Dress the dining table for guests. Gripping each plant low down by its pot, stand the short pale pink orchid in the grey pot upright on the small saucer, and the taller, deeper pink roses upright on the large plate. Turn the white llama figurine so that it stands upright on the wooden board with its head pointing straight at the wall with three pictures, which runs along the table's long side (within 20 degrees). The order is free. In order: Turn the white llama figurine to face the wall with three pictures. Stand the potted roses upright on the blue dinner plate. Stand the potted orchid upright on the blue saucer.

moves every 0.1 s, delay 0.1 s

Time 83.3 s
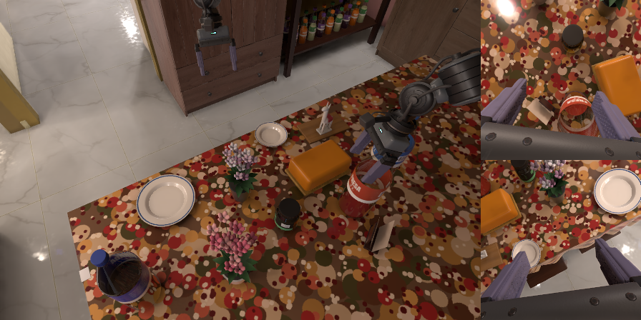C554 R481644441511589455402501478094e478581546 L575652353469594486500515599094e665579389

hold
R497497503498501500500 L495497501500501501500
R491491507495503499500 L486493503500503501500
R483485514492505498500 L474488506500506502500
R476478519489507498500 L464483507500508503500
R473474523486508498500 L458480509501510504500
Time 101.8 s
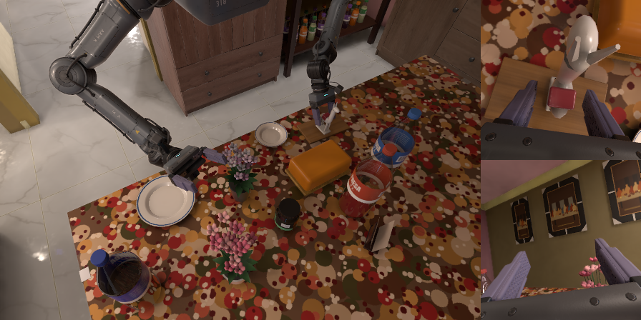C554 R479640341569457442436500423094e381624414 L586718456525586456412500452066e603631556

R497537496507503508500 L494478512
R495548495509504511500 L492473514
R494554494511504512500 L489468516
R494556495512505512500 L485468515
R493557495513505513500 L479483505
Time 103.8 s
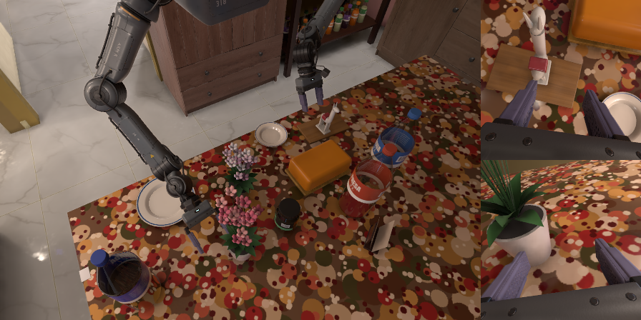C554 R477721328555541427420500440094e397640414 L571704461525586456412500452066e603629559

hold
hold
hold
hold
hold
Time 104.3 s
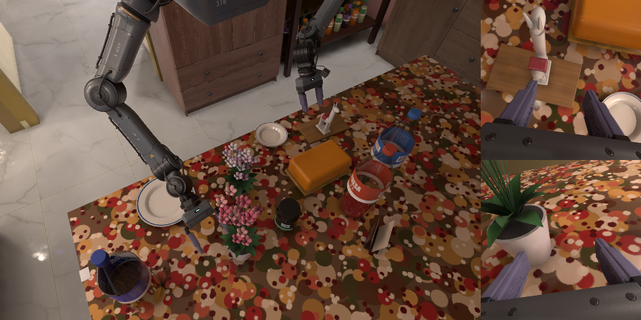C554 R477721328555541427420500440094e397640414 L571704461525586456412500452066e603629559

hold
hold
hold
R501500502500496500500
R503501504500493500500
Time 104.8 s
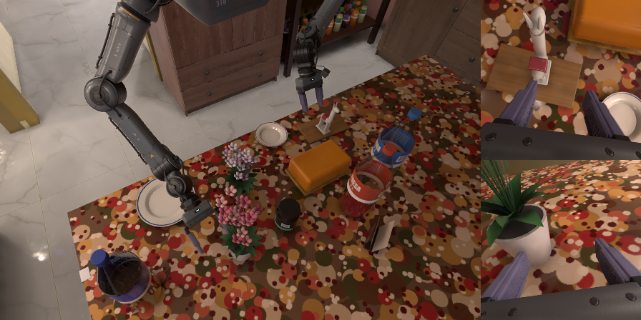C554 R477721328555541427420500440094e397640414 L571704461525586456412500452066e603629559

R504501505500490500500
R506501507500486500500
R506500508500484500500
R507501509500484500500
R512503506500485500500
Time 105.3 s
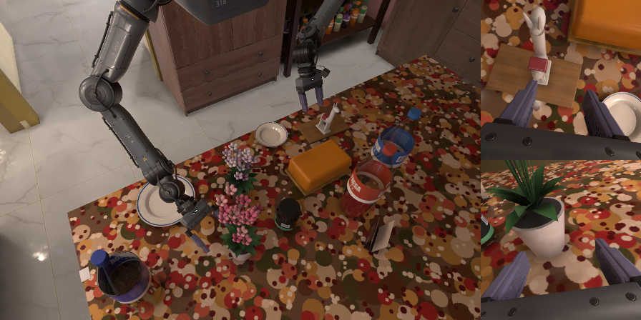C554 R480722332571540443437500422094e396637410 L571704461525586456412500452066e603629559

R517506502500486500500
R523507494500491500500
R526509488
R527509486
R524508487
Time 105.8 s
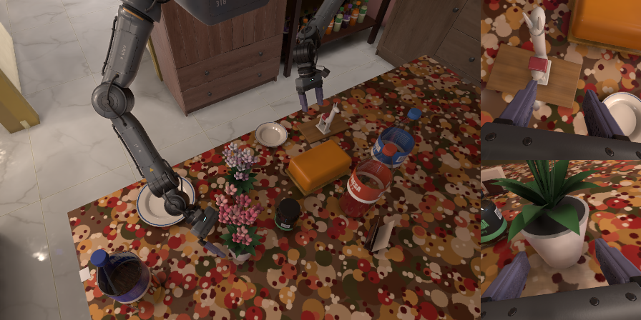C554 R492725329580540455451500413094e406639405 L571704461525586456412500452066e603629559

R519506489
R515505491
R512504493
R510503495
R505502497
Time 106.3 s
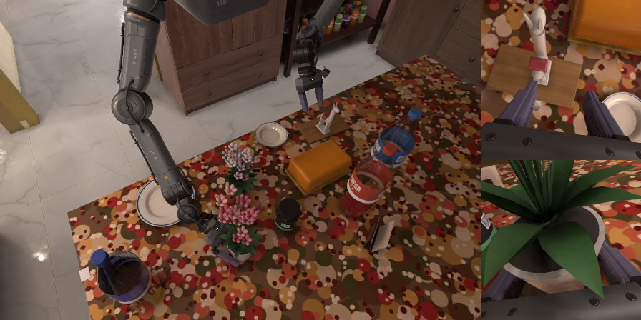C554 R501728324580540455451500413094e419643402 L571704461525586456412500452066e603629559

hold
R500500500
R500500500500500500460
R500500500500500500460
R500500500500500500460
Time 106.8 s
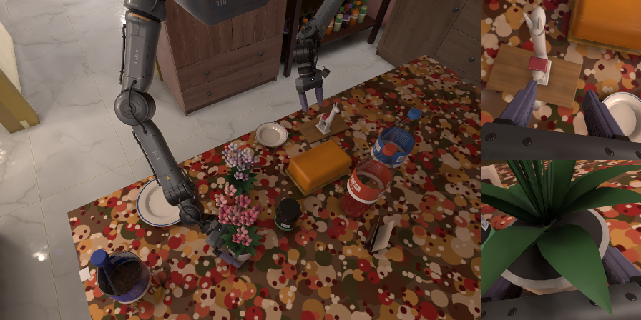C554 R502729323580540455451500413094e421643402 L571704461525586456412500452066e603629559

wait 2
R500500500500500500460
R500500500500500500490
R500500500500500500490
R500500500499500501490
hold
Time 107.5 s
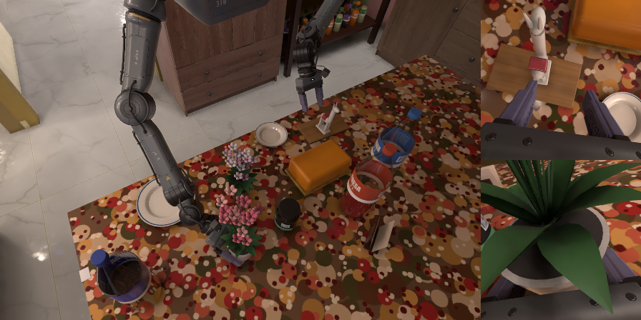C554 R502729323580540455451501413085e421643402 L571704461525586456412500452066e603629559

R500500500500500500500
hold
hold
hold
R503497498498500498500
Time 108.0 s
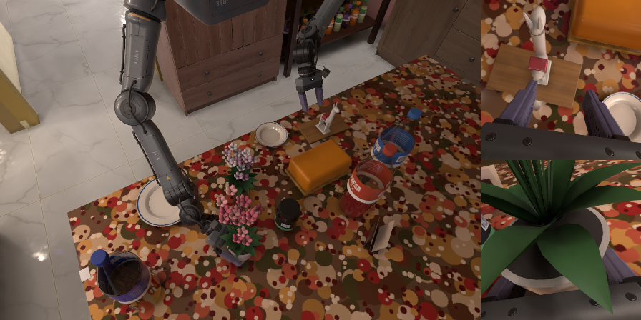C554 R502729323580540455451501413085e421643402 L571704461525586456412500452066e603629559

R505493497496500495500
R507486496495500492500
R505482496495500491500
R496479502496501493500
R484480510498502496500
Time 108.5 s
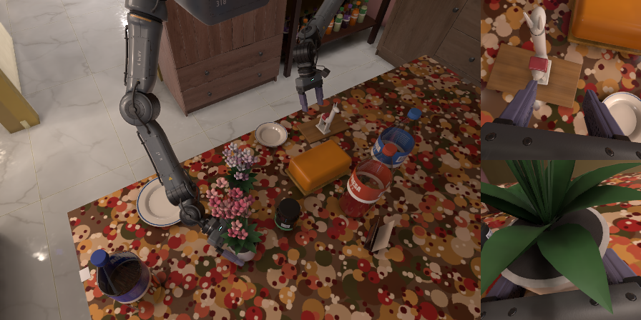C554 R504724322584528453451500413085e424645403 L571704461525586456412500452066e603629559

R471485517499503498500
R465490521499504499500
R464495523500505500500
R463498524500506500500
R462498523500506500500
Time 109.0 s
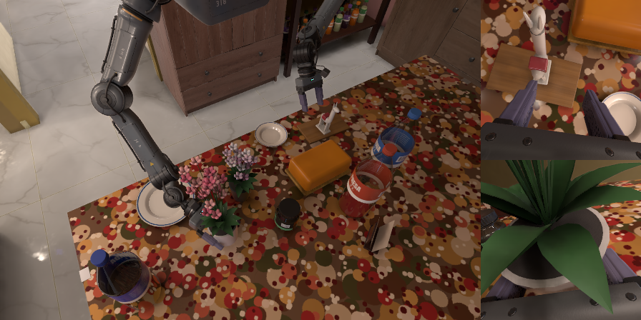C554 R487717333580524445444500417085e403642411 L571704461525586456412500452066e603629559

R462499524500506500500
R462499523500506500500
R462499523500506500500
R461499523500506500500
R461499523500506501500
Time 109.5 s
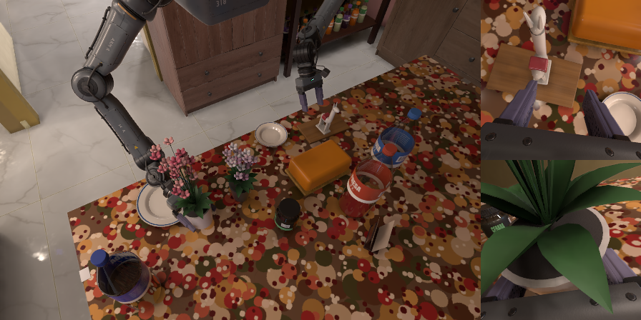C554 R465716347573523436434500425085e387636421 L571704461525586456412500452066e603629559

R462499524500506501500
R462499523500506500500
R462502524501507500500
R462504523501507501500
R465506521500506501500
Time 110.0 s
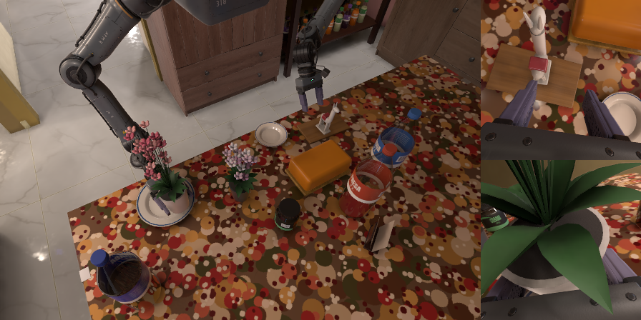C554 R446717359566523428426501432085e378631430 L571704461525586456412500452066e603629559

R470508518500505500500
R478508514500503500500
R486506508500502501500
R493503503
hold
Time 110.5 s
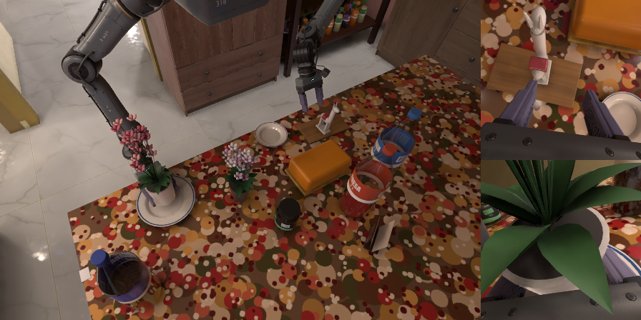C554 R431721369560523423421500439085e376632438 L571704461525586456412500452066e603629559

hold
hold
R500504499502500502500
R500509499505500503500
R501510498506501503500
R501509498506501504500
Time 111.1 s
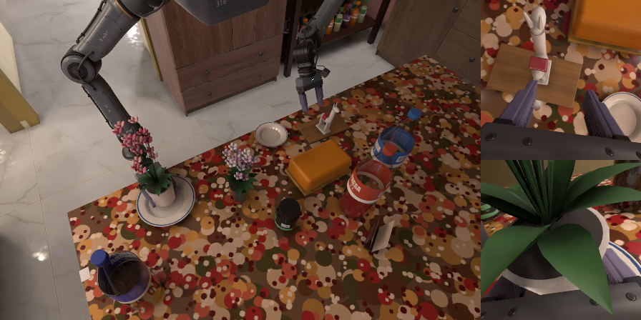C554 R431722369559526424421500439085e376631437 L571704461525586456412500452066e603629559

R500508499505500504500
R500505500504499503500
R500503500504500503500
R500503499503500503510
R500502499
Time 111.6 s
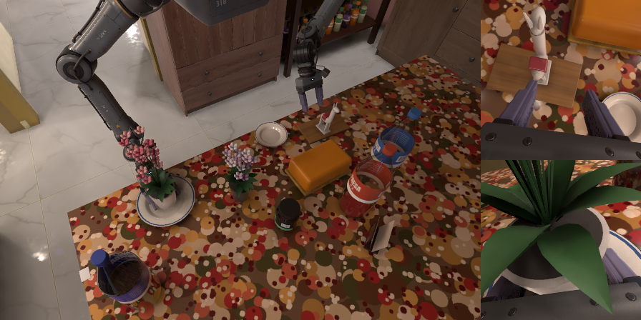C554 R431727368556539427421501439085e375628434 L571704461525586456412500452066e603629559

hold
hold
hold
hold
R495496507 L495498491498503499500
R488492515 L490497480496506498500
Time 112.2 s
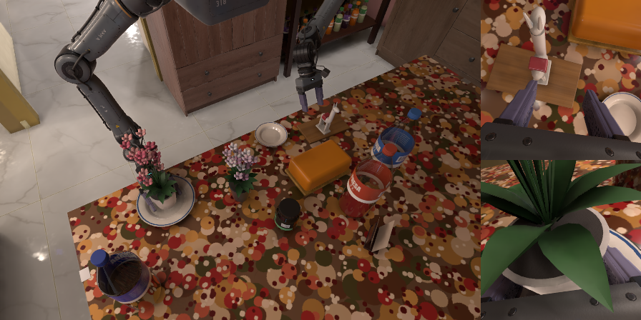C554 R432728368556540428421500439094e375628433 L571704461525586456412500452066e603629559

R482488521 L482497469493509497500
R480485525 L475497461491512496500
R478482528 L470500458490513496500
R477478529 L467503459489514497500
R477477529 L463507462489514497500
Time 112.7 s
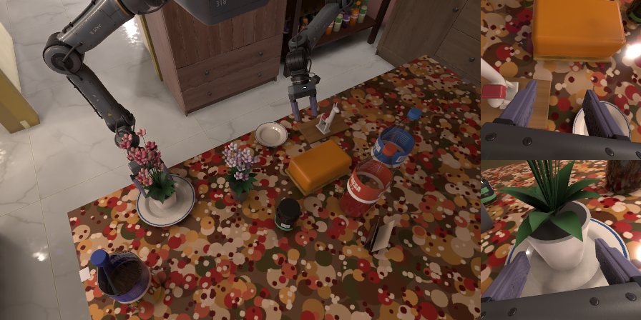C554 R423722379556541428421500439094e368619435 L562703446521579442406500467066e598640547

R479478527 L461509465489514497528
R483482520 L458512467489515498500
R489488513 L458513467489515499500
R496495506 L458513468489515500500
R499499502 L457513469489515501500
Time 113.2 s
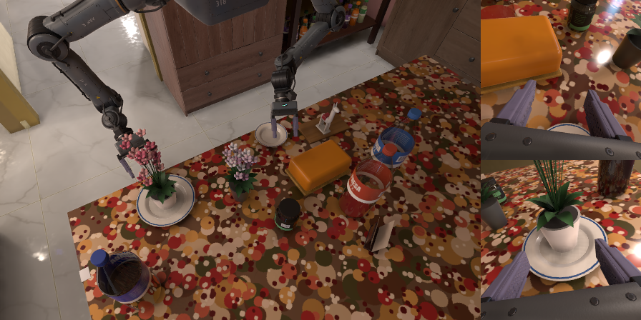C554 R412710393556541428421500439094e364609435 L537708424503562422400501497077e589650533

L457514469489515502500
L458513469489514502500
L460512472490513502500
L464511476491512503500
L474509482494510503500
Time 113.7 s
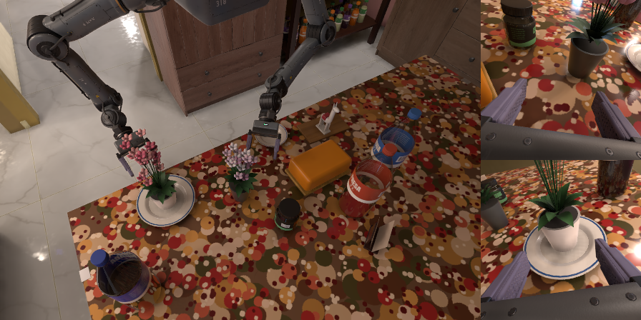C554 R412710393556540428421500439094e364609436 L513716407479544413403501524094e578657518

L484506489496506501500
L493503495498503500500
hold
hold
hold
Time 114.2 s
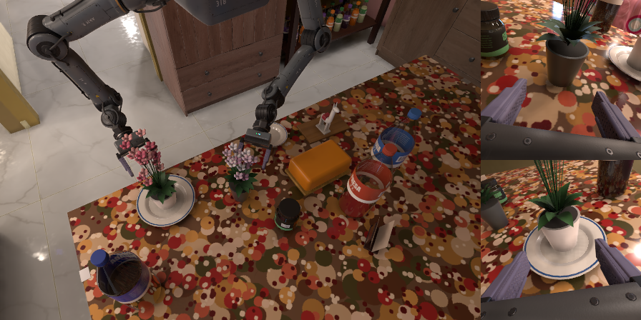C554 R412710393556540428421500439094e364609436 L505718401469537413406501534094e573658511

L497501492
L493503483
L489504472500500501500
L488506466
L488506467
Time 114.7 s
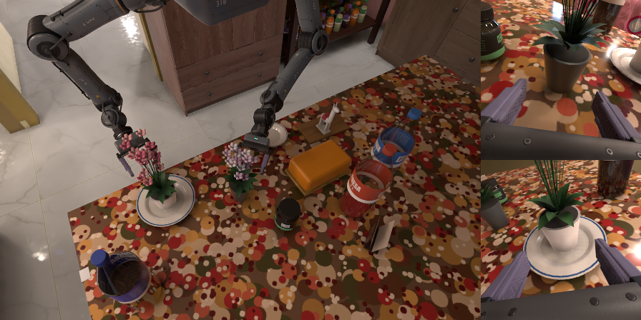C554 R412710393556540428421500439094e364609436 L502720394469537413406500534094e568658505

L489506471
L491506475
L492506477
L494505481
L495504485
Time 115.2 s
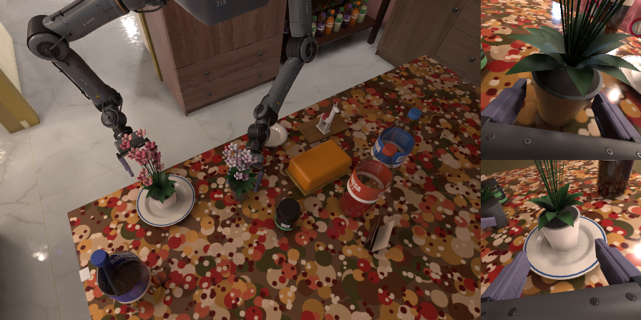C554 R412710393556540428421500439094e364609436 L496723378469537413406500534094e555657492

L496503488
L496502489
hold
hold
hold
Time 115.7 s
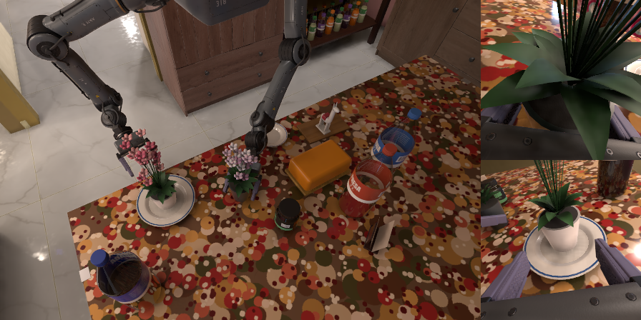C554 R412710393556540428421500439094e364609436 L494724372469537413406500534094e548655485

L500500500501500500460
L499500499500500500460
L500500499500500500460
L500501501500500500460
L500500501500500500490
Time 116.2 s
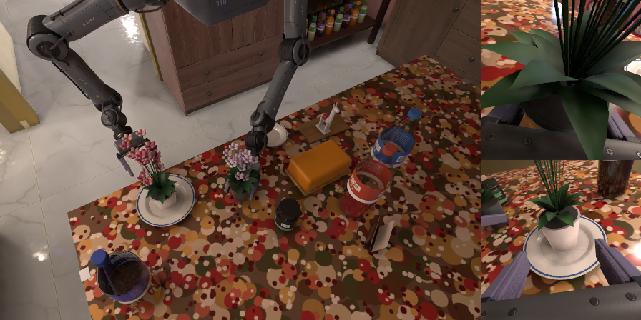C554 R412710393556540428421500439094e364609436 L494725372469537413406500534082e548655485

L500500500500500500490
L500500500500500500490
hold
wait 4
L499497497497500502500
L498493495494500503500
